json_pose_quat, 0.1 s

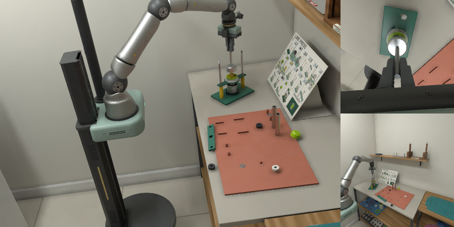R 613 222 271, 0 0 -100, 70 -71 0, 9. Base. Camera 310 -1575 1086, -2 84 -54, 99 -6 -13
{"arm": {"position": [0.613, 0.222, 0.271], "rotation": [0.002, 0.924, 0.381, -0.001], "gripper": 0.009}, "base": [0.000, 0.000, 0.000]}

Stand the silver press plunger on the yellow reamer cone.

{"arm": {"position": [0.613, 0.222, 0.268], "gripper": 0.000}}
